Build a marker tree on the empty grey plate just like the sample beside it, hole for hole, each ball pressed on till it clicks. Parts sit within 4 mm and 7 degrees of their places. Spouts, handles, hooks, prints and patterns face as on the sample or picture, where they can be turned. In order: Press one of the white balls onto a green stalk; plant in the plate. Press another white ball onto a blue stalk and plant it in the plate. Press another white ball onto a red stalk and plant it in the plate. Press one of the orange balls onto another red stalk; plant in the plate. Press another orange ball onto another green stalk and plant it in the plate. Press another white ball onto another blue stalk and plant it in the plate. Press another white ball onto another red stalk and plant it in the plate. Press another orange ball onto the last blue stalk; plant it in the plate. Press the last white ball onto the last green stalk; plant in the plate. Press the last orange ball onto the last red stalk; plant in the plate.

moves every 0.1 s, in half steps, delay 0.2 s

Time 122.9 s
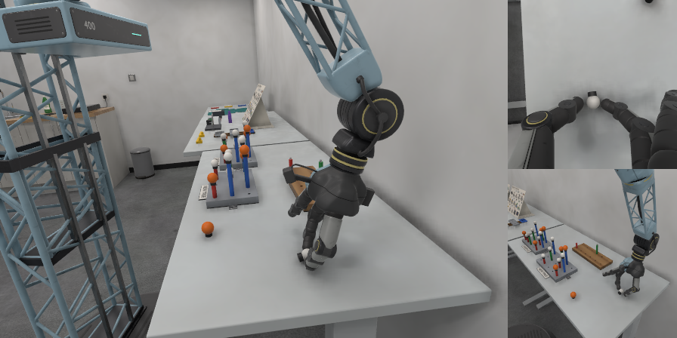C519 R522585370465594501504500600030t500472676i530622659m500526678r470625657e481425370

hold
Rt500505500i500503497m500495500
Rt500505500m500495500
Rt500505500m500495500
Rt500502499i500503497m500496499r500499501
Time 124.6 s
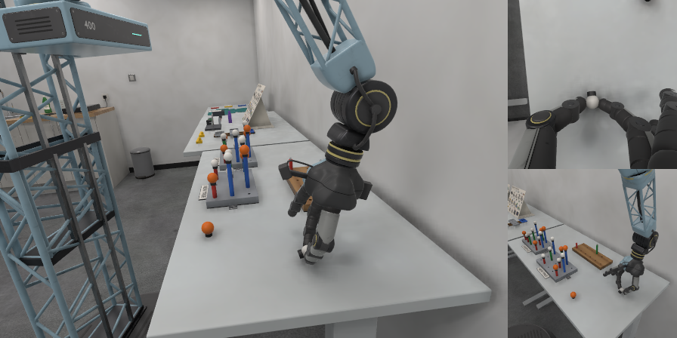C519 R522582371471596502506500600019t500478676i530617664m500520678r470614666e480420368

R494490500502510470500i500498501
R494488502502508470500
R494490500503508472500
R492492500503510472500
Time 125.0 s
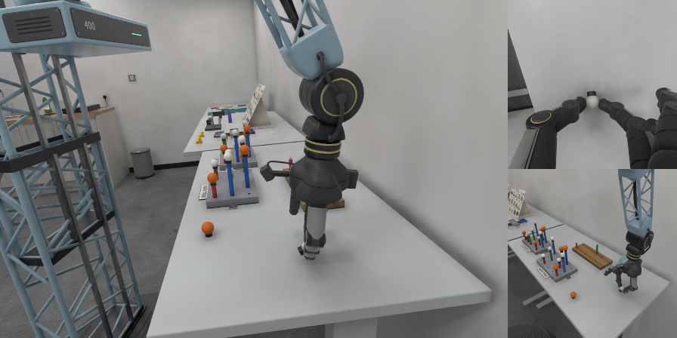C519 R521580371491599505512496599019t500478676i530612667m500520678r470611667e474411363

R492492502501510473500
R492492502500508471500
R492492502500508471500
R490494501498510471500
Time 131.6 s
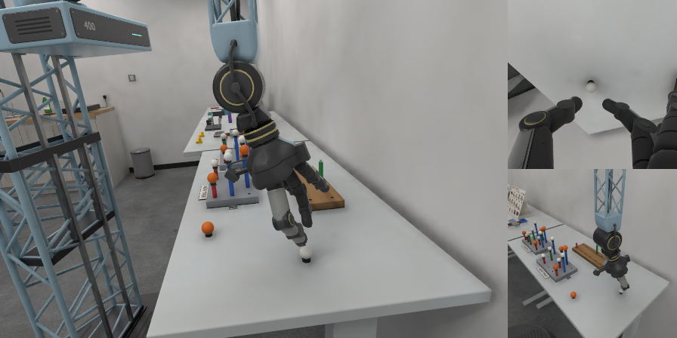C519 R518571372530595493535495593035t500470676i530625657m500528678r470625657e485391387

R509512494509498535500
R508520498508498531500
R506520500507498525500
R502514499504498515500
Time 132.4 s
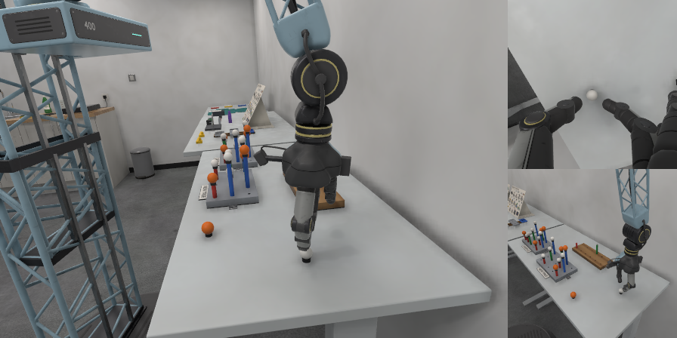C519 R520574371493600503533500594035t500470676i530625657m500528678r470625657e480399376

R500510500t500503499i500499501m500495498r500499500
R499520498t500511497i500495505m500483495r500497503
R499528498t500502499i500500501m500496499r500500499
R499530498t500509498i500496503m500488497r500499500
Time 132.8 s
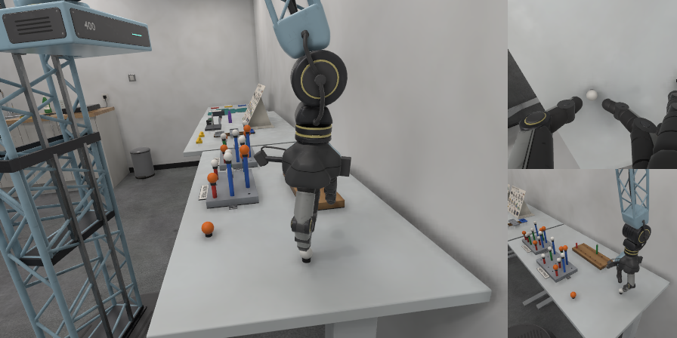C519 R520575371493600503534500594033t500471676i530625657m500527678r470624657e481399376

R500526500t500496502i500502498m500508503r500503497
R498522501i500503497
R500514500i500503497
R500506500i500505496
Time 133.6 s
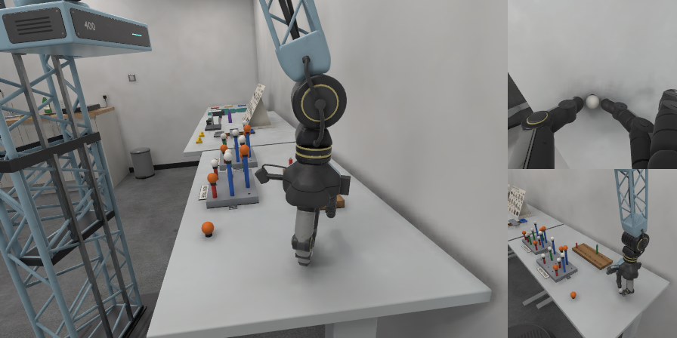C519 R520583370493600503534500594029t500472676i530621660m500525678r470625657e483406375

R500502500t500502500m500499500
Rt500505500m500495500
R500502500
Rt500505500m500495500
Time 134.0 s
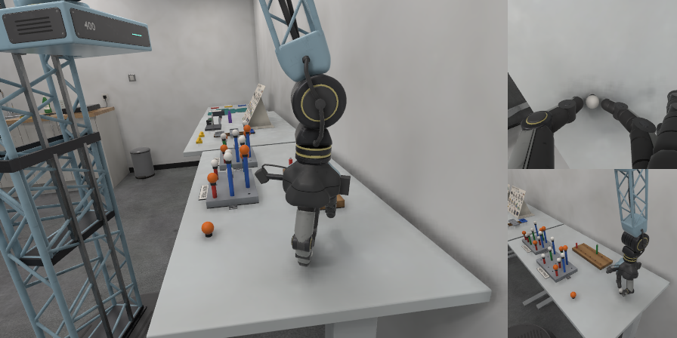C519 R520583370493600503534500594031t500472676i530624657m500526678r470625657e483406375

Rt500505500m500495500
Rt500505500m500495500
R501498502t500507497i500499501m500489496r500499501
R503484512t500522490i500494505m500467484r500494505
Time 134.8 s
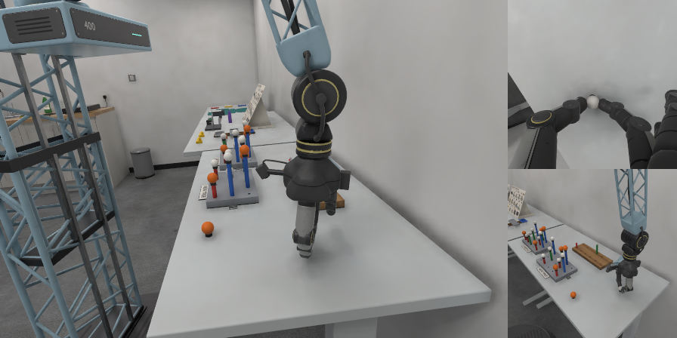C519 R521580373493600503534500594016t500480675i530620661m500519678r470620660e483403377

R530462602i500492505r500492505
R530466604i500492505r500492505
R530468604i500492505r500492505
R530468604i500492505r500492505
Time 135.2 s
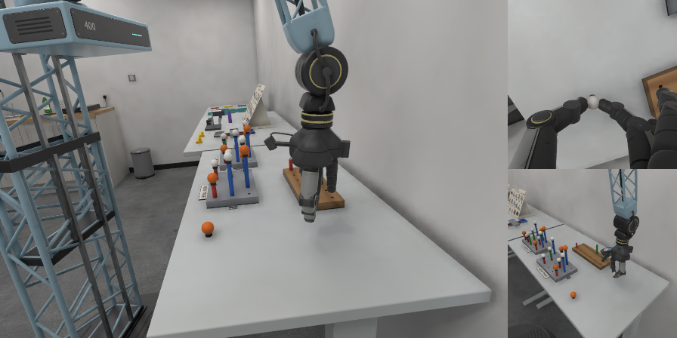C519 R527571392493600502534500594015t500481674i530611667m500519677r470611667e489395391

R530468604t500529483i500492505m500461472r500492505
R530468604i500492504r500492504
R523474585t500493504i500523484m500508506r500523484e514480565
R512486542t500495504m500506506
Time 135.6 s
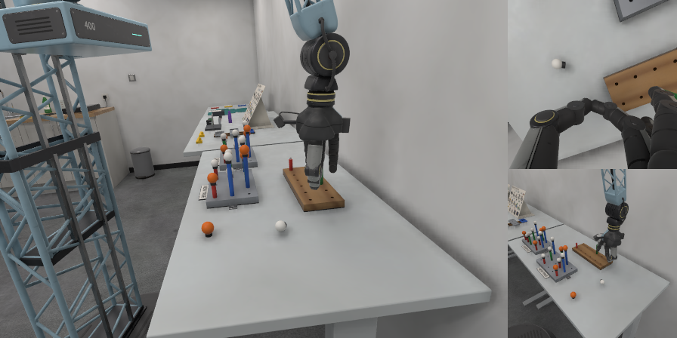C519 R533565414493600502534500594000t500489671i530602673m500505672r470602673e494389407

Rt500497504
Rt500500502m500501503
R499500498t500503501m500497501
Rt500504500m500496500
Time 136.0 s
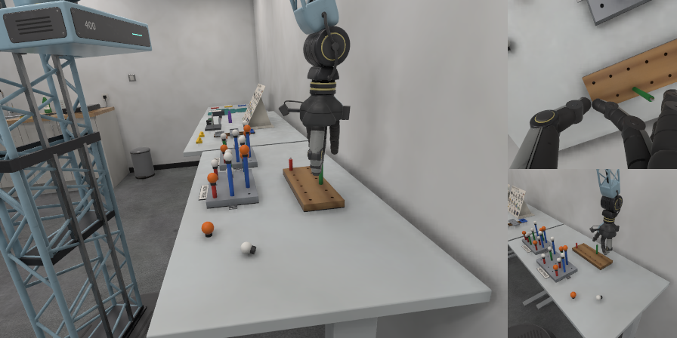C519 R536561425493600502534500594002t500485675i530622659m500510677r470623659e495386416

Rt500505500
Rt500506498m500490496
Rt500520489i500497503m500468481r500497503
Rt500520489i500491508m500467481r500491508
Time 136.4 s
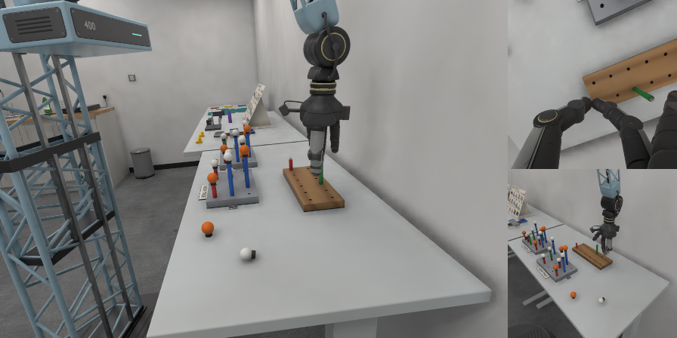C519 R536561425493600503534500594000t500488676i530624657m500509678r470624657e495386416

Rt500516492m500475486
R489502489499498498500t500509495i500495504m500482490r500495504
R474508474498494494500t500494499i500502498m500501497r500502498
R454512454497490490500t500481500i500507494m500519500r500507494
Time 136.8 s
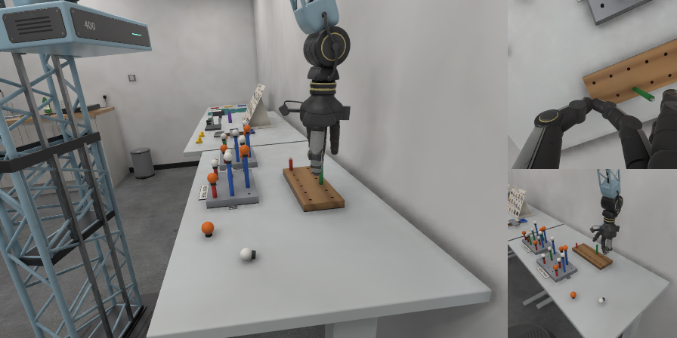C519 R536561425493600503534500594000t500490675i530618663m500507677r470618663e495386416

R440516440498484486500t500479501i500508493m500524502r500508493
R434520431498482484500
R434520431499482482500t500491501m500510501
R437520434499482482500
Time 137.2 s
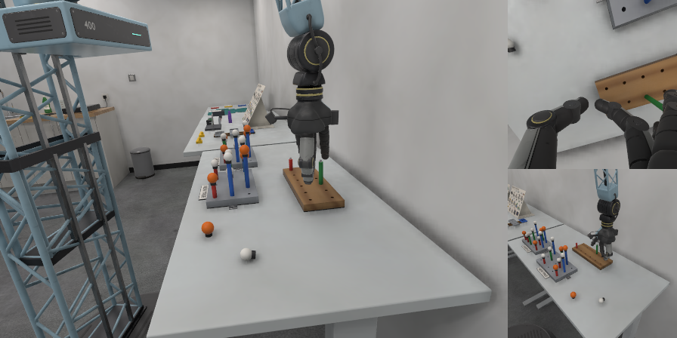C519 R528563416499600501527499596019t500477675i530622659m500519677r470622659e493384412

R436518434499482482500
R437518434499480482500
R437518434499480482500
R436520432499482482500t500501500m500499500
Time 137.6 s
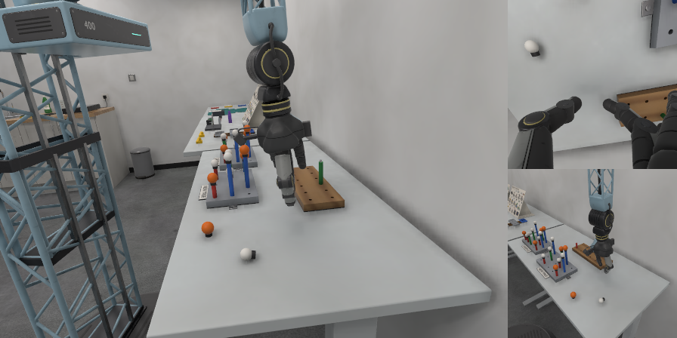C519 R515568402513599501513497599037t500469676i530624657m500529678r470625657e491384406

R436520432501482481500
R434520431502482483500e474536418
R433520429502482485500
R442518439503486487500
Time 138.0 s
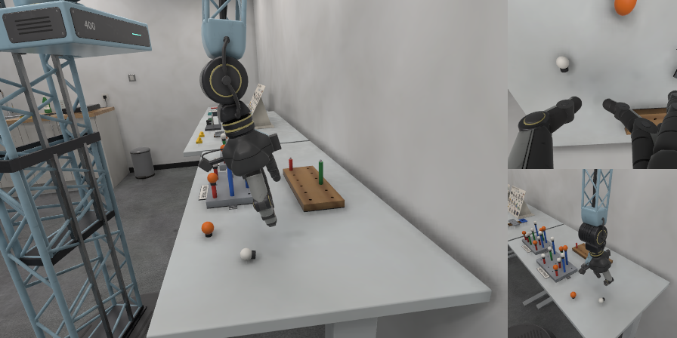C519 R501572388526597504498496600036t500469676i530625657m500529678r470625657e489390396

R457514456503492489500
R474508474501496496500
hold
R499500498500500500500
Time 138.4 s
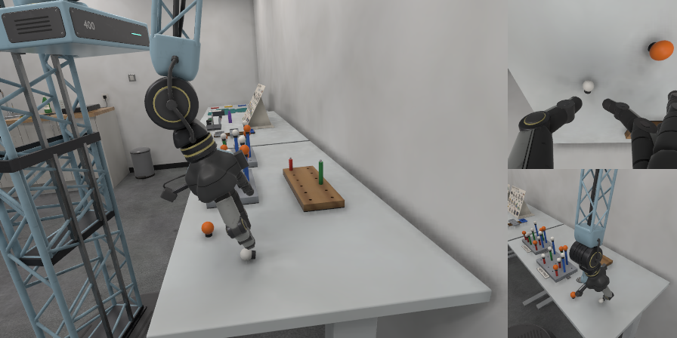C519 R489575376534593509487495599035t500470676i530625657m500528678r470625657e482397379

hold
R500500500m500499500
R502508501t500501500m500497500
R507518502t500508498i500496503m500487496r500496503
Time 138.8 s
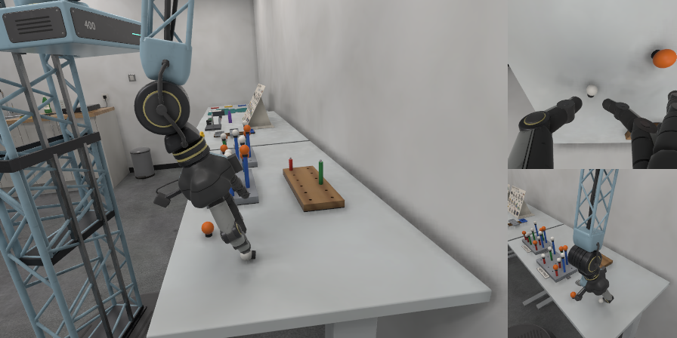C519 R488576374535593510486495599035t500470676i530625657m500528678r470625657e481397378

R507526502t500502500i500501500m500499500r500501500
R502532499i500501499r500501499
R500530500
R498524501
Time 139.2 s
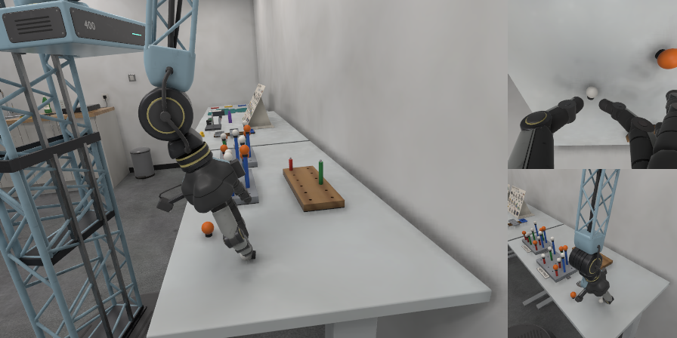C519 R489579375534593510486495599024t500473675i530622659m500521676r470622659e483401378

R500516500
R500508500
R500504500
hold
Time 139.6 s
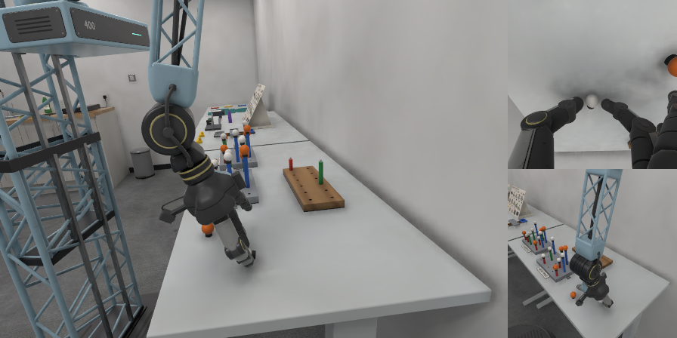C519 R489585375535593510486495599031t500472676i530624657m500526678r470624657e484406377

hold
Rm500499500
Rt500504500m500496500
Rm500495500
Rt500504500m500495500
Rt500504500m500495500
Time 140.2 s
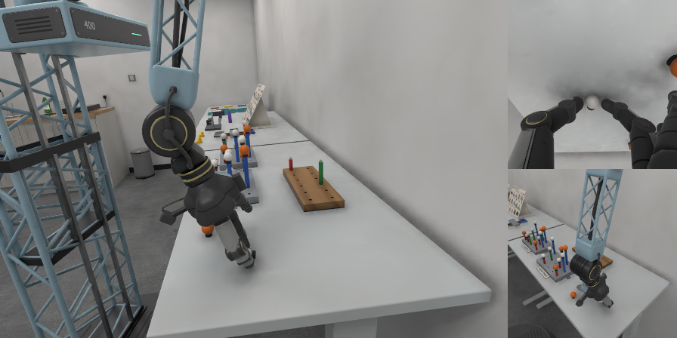C519 R489585374535593510486495599029t500472676i530624657m500525678r470624657e484407378

Rt500504500m500495500
Rt500501500m500499500
Rt500502499i500498502m500495498r500498502
Ri500494505m500494498r500494505
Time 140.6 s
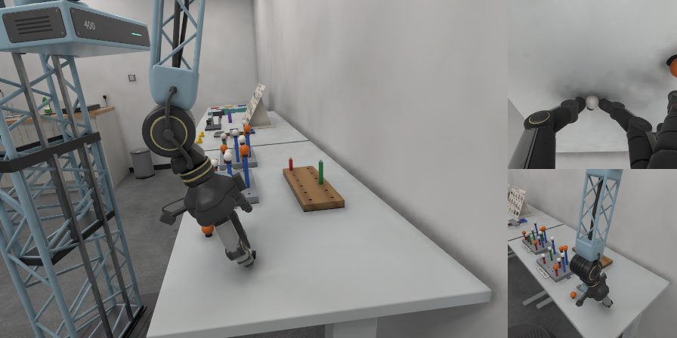C519 R489585375535593510486495599021t500477676i530624657m500521679r470624657e484407378

Rt500504499i500493506m500493498r500493506
Ri500492506m500494498r500492506
Ri500492506r500492506
Ri500492506r500492506
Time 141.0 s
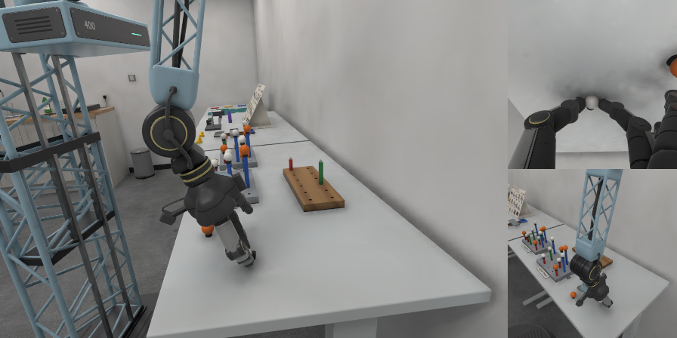C519 R489585375535593510486495599020t500476676i530620661m500520678r470620661e484407378

Ri500493505r500493505
R500492500500500506500
R502480501500498515500
R505478503498498523500
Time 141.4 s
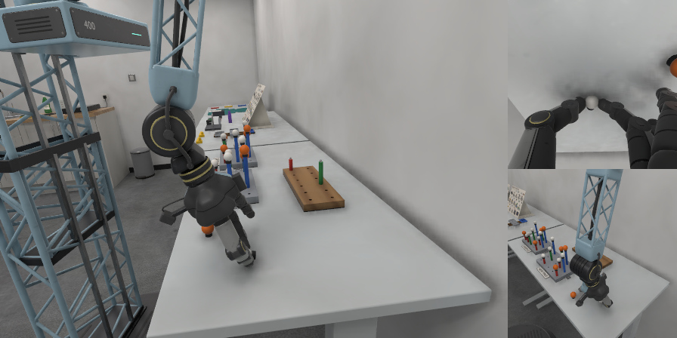C519 R489585374535593510486495599019t500477676i530611667m500519678r470611667e484407378

R505486503498498532500
R503494503500498531500
R503494497500498523500
R501496498498498517500
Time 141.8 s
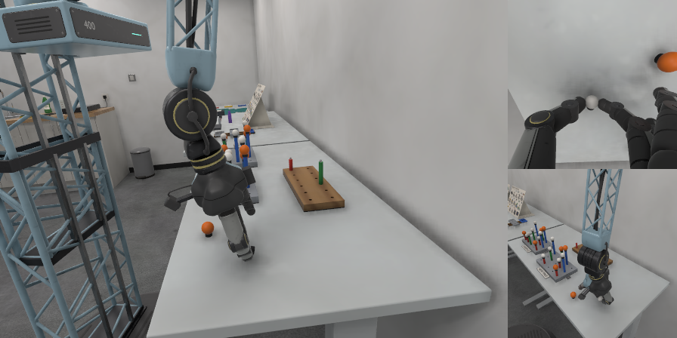C519 R489582375520598509486493599019t500477676i530609669m500519678r470609669e483399379

R501498502498498515500
R502498501498498515500
R505494495497500519500
R507492494499500527500
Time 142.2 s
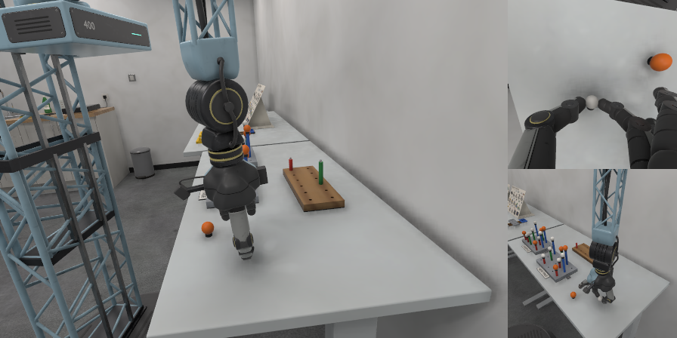C519 R489581375505600508486493599019t500477676i530609669m500519678r470609669e474397368

R504494501500498531500e468536459
R505496505499496535500
R506498507497496536500
R505498503495498536500
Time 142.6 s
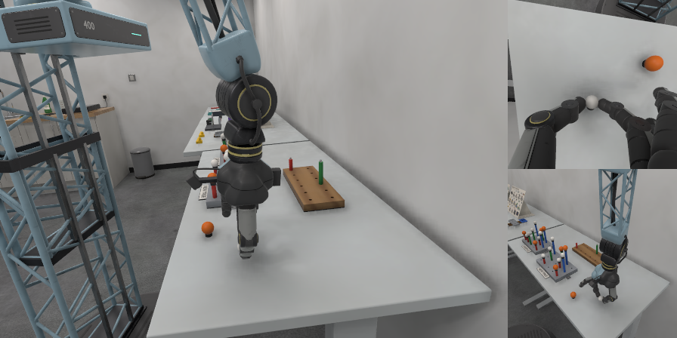C519 R490580374487599507486492599019t500477676i530609669m500519678r470609669e462403354

R506500500495498536500
R509500502495498536500
R507502504495498536500e541558528
R507502502495496536500
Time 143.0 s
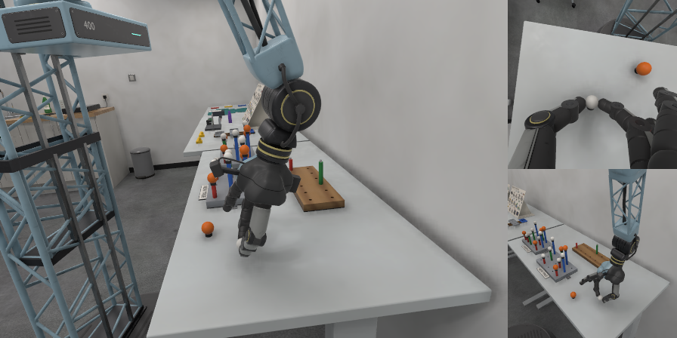C519 R490579374462592504486490599019t500477676i530609669m500519678r470609669e468411358

R506504500495496536500
R508508500495498536500
R507510502495498536500
R506512500495496536500
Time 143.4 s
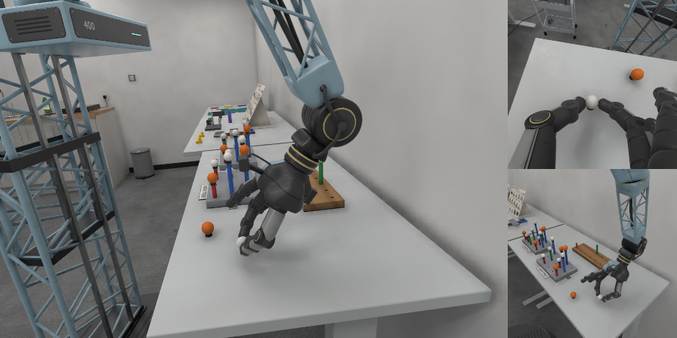C519 R491579375439579501487489599019t500477676i530609669m500519678r470609669e477424364

R506512500494496533500
R507514502494496531500
R504510501496498522500
hold
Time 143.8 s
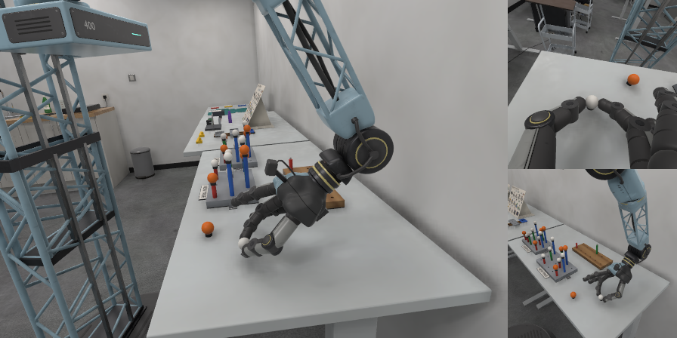C519 R493580375421561498489488599019t500477676i530609669m500519678r470609669e485440374

R499502498
R500502500498498501500
hold
R500500500
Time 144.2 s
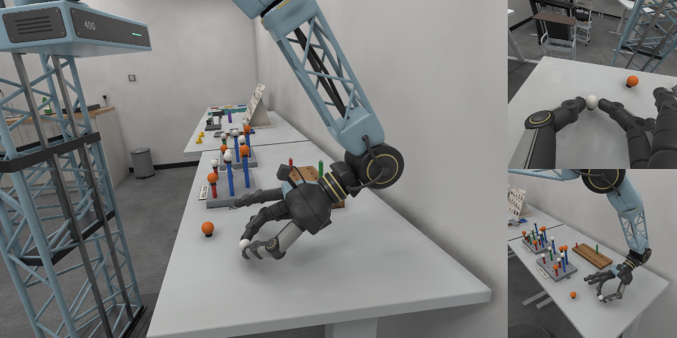C519 R493581375415553497489489599019t500477676i530609669m500519678r470609669e488448379

R498504501
R499510502
R501514504
R501514502
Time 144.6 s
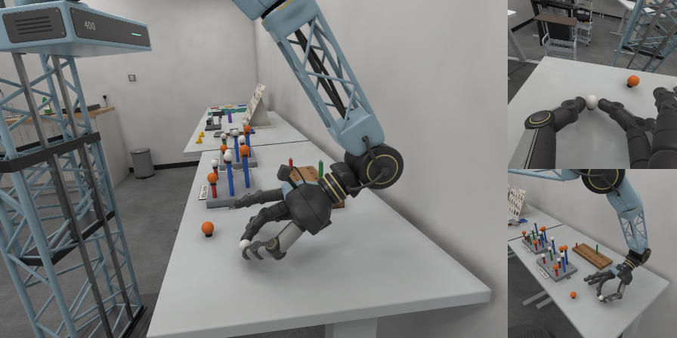C519 R493582375415553496488489599019t500477676i530609669m500519678r470609669e488449380

R498510501
R499508498
hold
R500502500
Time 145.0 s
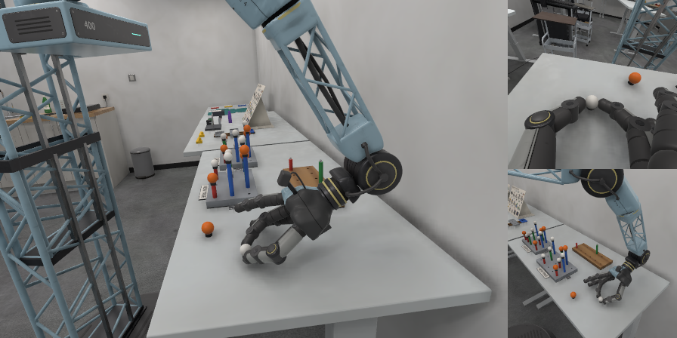C519 R493585376415553496488489599019t500477676i530609669m500519678r470609669e488452381

hold
hold
Rt500503499m500497499
Rt500501500m500499500
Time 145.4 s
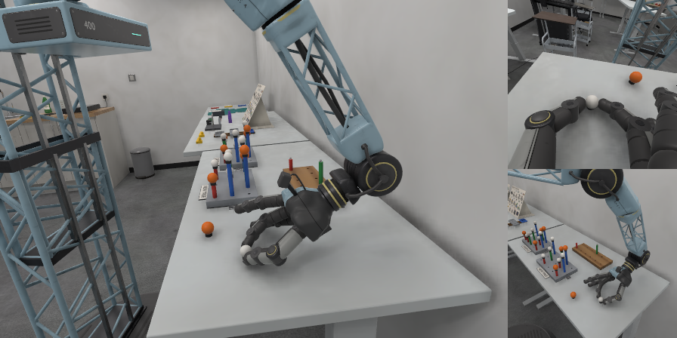C519 R493585375415553496488489599019t500477676i530609669m500520678r470609669e488452381

Rt500499500m500501500
hold
Rt500498500m500501500
Rm500501500
Rt500496500m500503500
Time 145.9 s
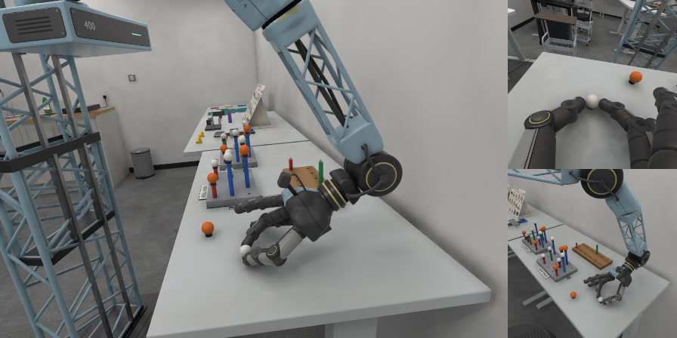C519 R493585375415553496488489599022t500476676i530609669m500521678r470609669e488452381

Rt500494500i500506496m500507500r500506496
Rt500495500i500510493r500507495
Ri500512491r500514489
Ri500510492
